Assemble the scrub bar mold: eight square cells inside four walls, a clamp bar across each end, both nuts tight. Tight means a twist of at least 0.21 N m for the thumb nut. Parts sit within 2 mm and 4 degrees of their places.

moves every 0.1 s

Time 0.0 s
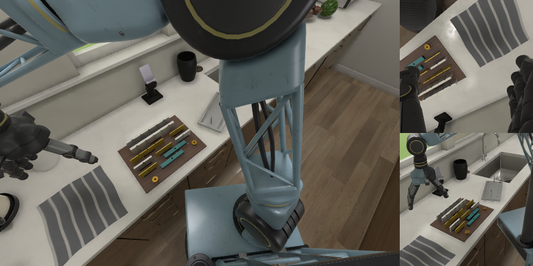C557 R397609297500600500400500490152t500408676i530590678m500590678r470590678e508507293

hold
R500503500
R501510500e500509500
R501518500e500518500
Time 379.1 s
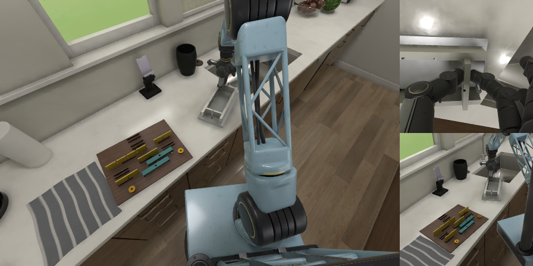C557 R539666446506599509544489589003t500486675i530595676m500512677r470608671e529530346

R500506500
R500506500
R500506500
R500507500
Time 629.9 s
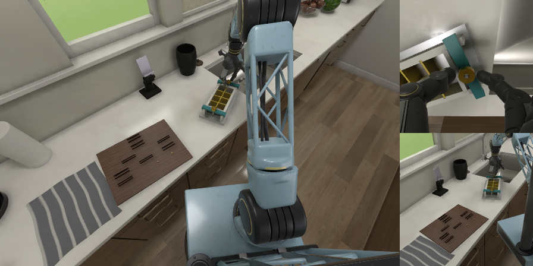C557 R548663453500600500577500564035t500470676i530625657m500528678r470625657e538536353

Rt500504500m500496500
Rt500508500m500492500
Rm500494500
R500499500500499500500t500505498i500498502m500491497r500498502
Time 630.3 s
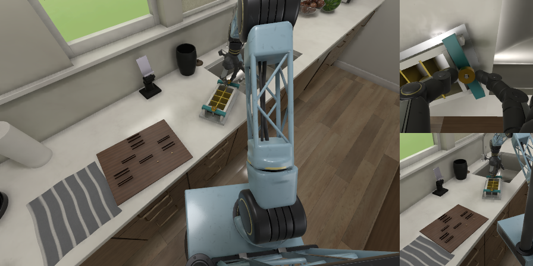C557 R548663453500600500577500564026t500475676i530625657m500524678r470625657e538536353

Rt500514495i500494505m500476490r500494505
R500500500500498500500t500523489i500493506m500462480r500493506
R500500500500497500500t500526488i500492506m500460478r500493506
R500499500500496500500t500527488i500492506m500459479r500492506
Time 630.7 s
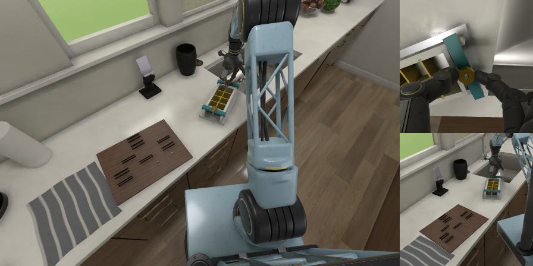C557 R548663453500600500575500567022t500476675i530617663m500522677r470618663e538536353

R500498500500491500500i500492506r500492506
R500498500500486500500i500492505r500492506
R500499500500484500500i500492505r500492505
R500499500500483500500i500492505
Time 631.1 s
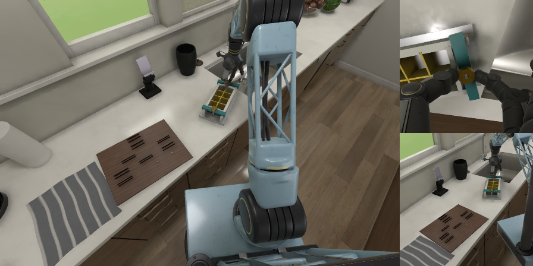C557 R548663453501600500561500579022t500476675i530607669m500522677r470608670e540536353

R500498500500483500500i500492505r500497502
R500498500500483501500i500492505r500495502
R500499500500483501500i500492504r500495503
R500499500500483500500r500496502
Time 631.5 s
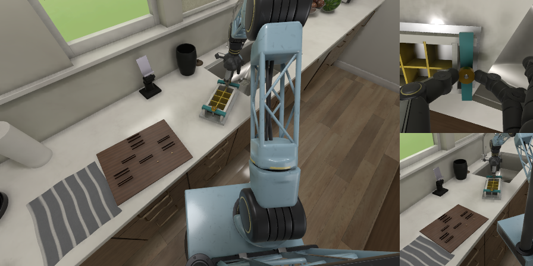C557 R548663453500600500540500592022t500476675i530598675m500522677r470602673e543535353

R500498500500483500500i500496502r500495502
R500498500500483500500
R501498500500484500500
R500499500500484500500i500498500r500496502
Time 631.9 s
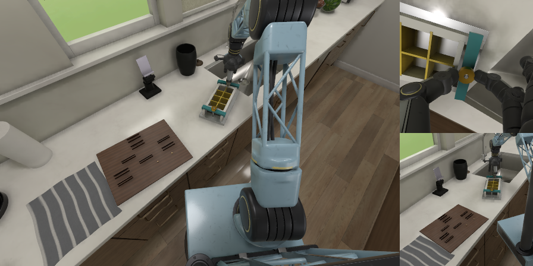C557 R548663453500600500517500599022t500476675i530596676m500522677r470597675e545535353

R500499500500483500500
R500498500500483500500
R500498500500483500500
R500498500500484500500
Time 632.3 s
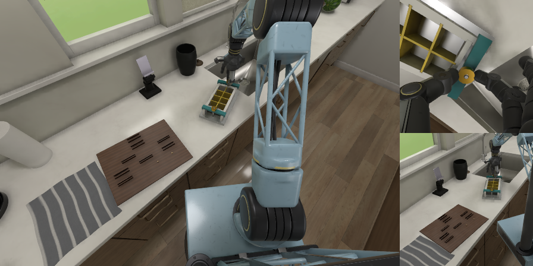C557 R548663453500600500493500600022t500476675i530594676m500522677r470595677e548535353

R501498500500489500500
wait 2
Rt500522491m500467484
Rt500508497m500486495
Rt500499500m500500501
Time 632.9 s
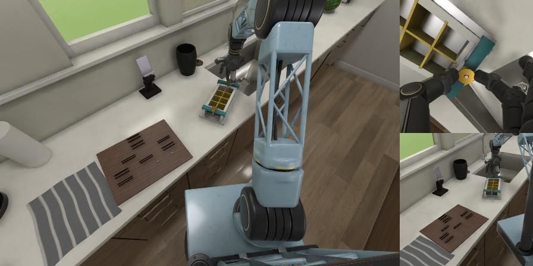C557 R548663453500600500486500599023t500476675i530594676m500522677r470594677e549535353

R500499500m500501500
hold
Rt500500499m500500499
Rt500498500i500504498m500503500r500504498
Rt500497500m500503500
hold
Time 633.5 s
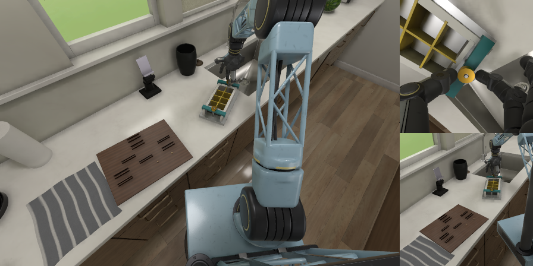C557 R548663453500600500486500599030t500472675i530596675m500526678r470597676e549535353

Rt500499500i500505498r500505498
Rt500499500i500515492m500501500r500515491
Ri500519489r500516490
Ri500516490m500501500r500519487
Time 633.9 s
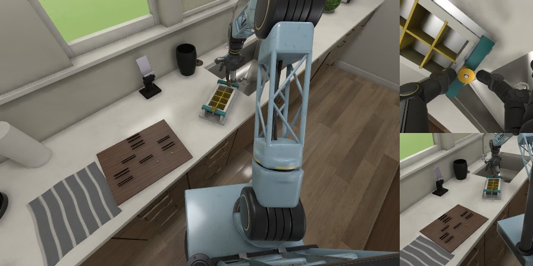C557 R548663453500600500486500599033t500471675i530612666m500527678r470611667e549535353

R500499500t500495501i500512491m500504501r500514490
R500497500t500492501i500509493m500508501r500510492
R500493500t500489500i500507494m500511500
R500488500t500488500m500512500r500502498
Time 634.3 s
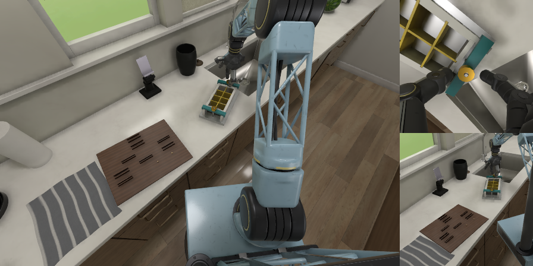C557 R548661453500600500486500599049t500463676i530623658m500536678r470621660e549535353

R500486500500498500500t500487500m500512500r500504496
R500489499500494500500t500487500i500501499m500512500
R500493499500491500500t500487500m500512500
R500494500500489500500t500487500i500501500m500512500r500503497
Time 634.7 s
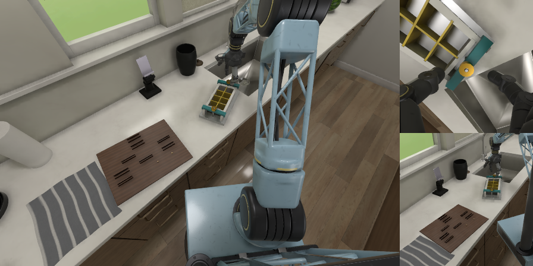C557 R548657453500600500478500597077t500449676i530624657m500550678r470621660e550533351

R500495500500488500500t500487500m500512500
R501498500500487500500t500487500m500512500
R501500500500486500500t500487500m500512500r500503497
R500501500500486500500t500487500m500512500
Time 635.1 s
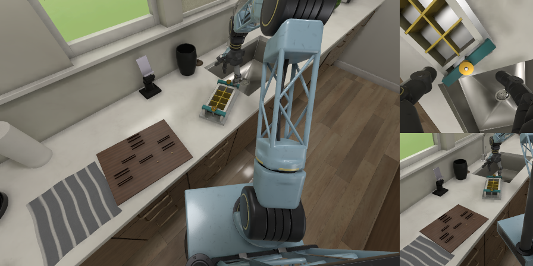C557 R548656453500600500460500591106t500435676i530625657m500564679r470620661e552533351

R499501500500486500500t500487500m500512500
R499502500500486500500t500487500m500512499r500503497
R501502500500486500500t500488500m500511499
R501502500500485500500t500487500m500511500r500503497
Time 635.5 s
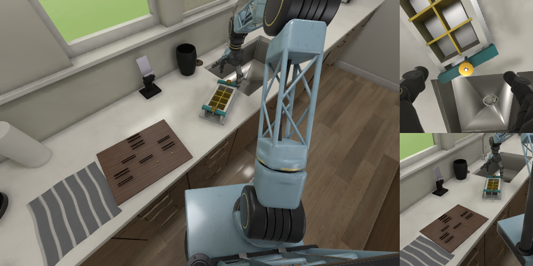C557 R548657453500600500442500581134t500421676i530625657m500578678r470618663e554533351

R500502500500485500500t500489500m500511500r500503497
R500502500500486500500r500503497
R500502500500486500500t500495500
R500501500500486500500t500498500
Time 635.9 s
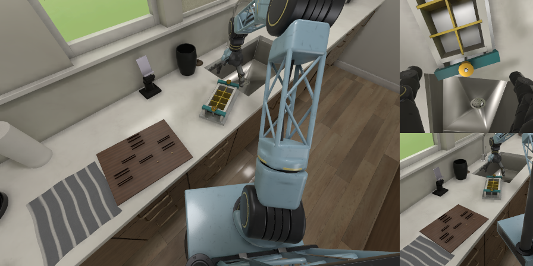C557 R548658453500600500426500568152t500411676i530625657m500587678r470616665e556534351

R500501500500485500500
R500501500500485500500r500506495
R501502500500486500500
R500502500500486500500
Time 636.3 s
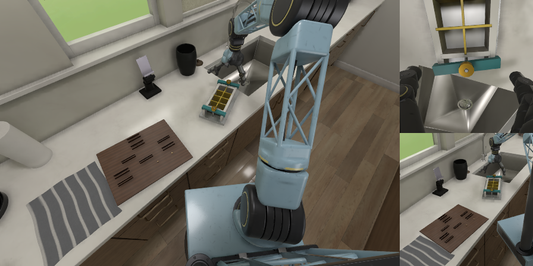C557 R548659453500600500414500551152t500410676i530625657m500587678r470618663e559534352

R499501500500487500500r500505496
R500501500500489500500r500505496
R500500500500492500500r500505496
R501500500500495500500r500504496
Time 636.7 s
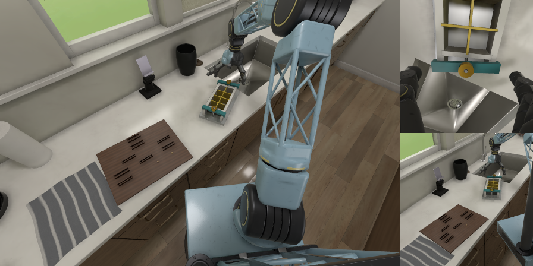C557 R548659453500600500407500538152t500410676i530625657m500587678r470622659e560535352

R500500500
hold
hold
hold
R501503500
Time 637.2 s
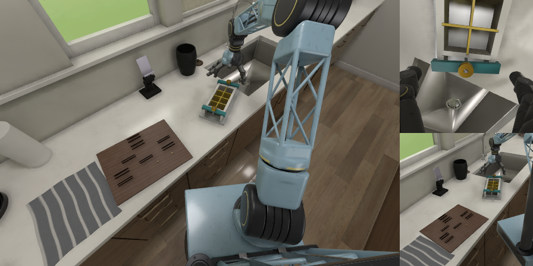C557 R548659453500600500407500537152t500410676i530625657m500587678r470624657e561535352

R501507500
R501514499500499500500
R500517499
R500518500
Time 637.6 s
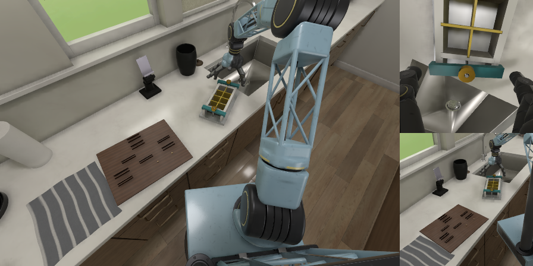C557 R548664453500600500407500536152t500410676i530625657m500587678r470624657e561537354

R500515501
R500509500
hold
R500500499
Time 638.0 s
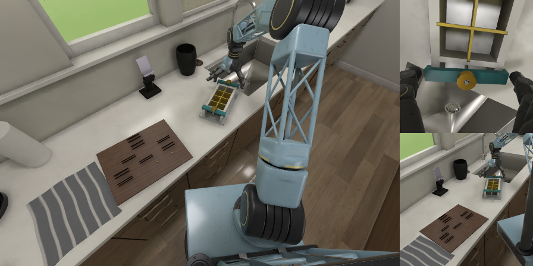C557 R548668453500600500407500536152t500410676i530625657m500587678r470624657e561538355

R500500500
hold
Rt500503500m500497500
Rt500505500m500495500
hold
Rt500504500m500496500
Rt500503500m500496500
Rt500503500m500496500
Rt500503500m500496500
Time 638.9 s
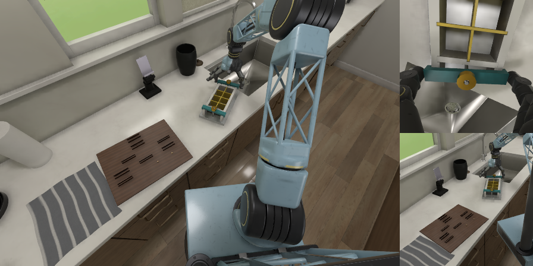C557 R548668453500600500407500536138t500418676i530625657m500579678r470624657e561538355

Rm500501500
Rm500501500
Rt500510502i500498502m500481503r500497503
Rt500522504i500495505m500460503r500493506
Rt500533504i500492507m500445499r500493506
Ri500492507m500448499r500492506
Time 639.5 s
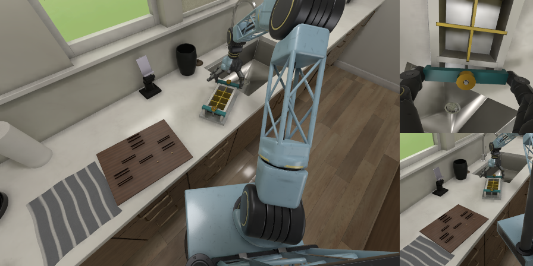C557 R548668453500600500407500536132t500420677i530621661m500576679r470619662e561538355

Rt500534503i500492506m500447498r500492506
Ri500491506r500492506
Ri500493505r500492505
Ri500492505r500492505
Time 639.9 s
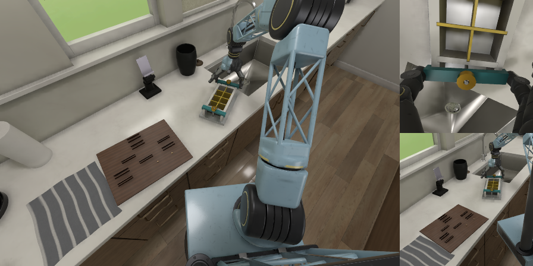C557 R548668453500600500407500536132t500421677i530610668m500576679r470610668e561538355

Ri500492505r500492505
R500500500500501500500r500492505
Ri500495503r500492504
R500500499500502501500
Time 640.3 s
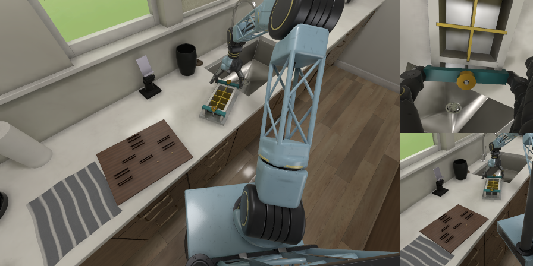C557 R548668453501600500407501537132t500421677i530603673m500576679r470601674e561538355

R500500499500503501500
R500500500500504500500i500498501r500496502
R500500500500503500500
R500500500500502500500
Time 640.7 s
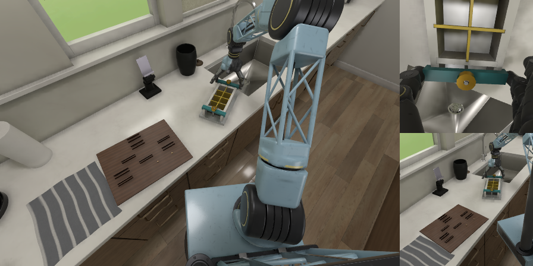C557 R548668453500600500409500541132t500421677i530600674m500575679r470596676e561538355

R500500499500502500500
hold
hold
R500500500
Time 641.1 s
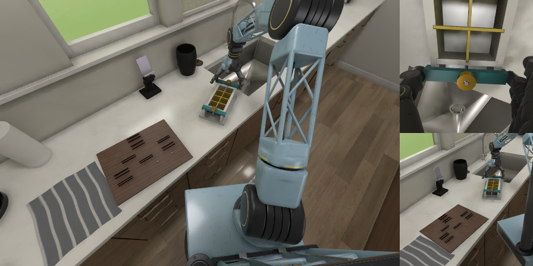C557 R548668453500600500410500543132t500421677i530600674m500576679r470594677e560538355

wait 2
Rt500517502m500473502
Rt500501500m500500501
Rt500499500m500501500
hold
Rt500499500m500499500
Rt500499501m500500501
Rt500495501i500502499m500504501r500502499
Rt500492500i500513492m500509500r500516491
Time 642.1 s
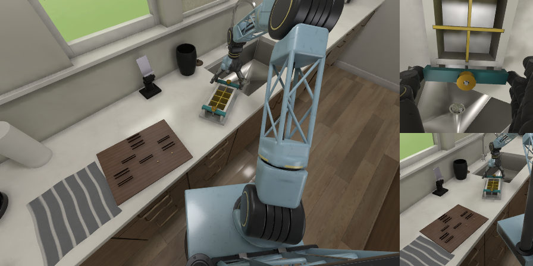C557 R548668453500600500410500543140t500417677i530600674m500580679r470595677e560538355

Rt500494499i500515491m500507499r500519489
Ri500514491r500519488
Ri500511491r500515489
Ri500508494r500512491
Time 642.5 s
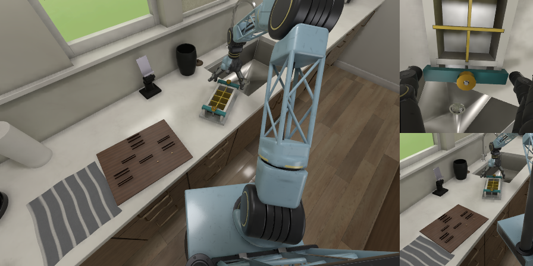C557 R548668453500600500410500543152t500411676i530617664m500587678r470615664e560538355

Rr500509493
R500497500
R500494500i500505496
R500487500i500505496r500501499
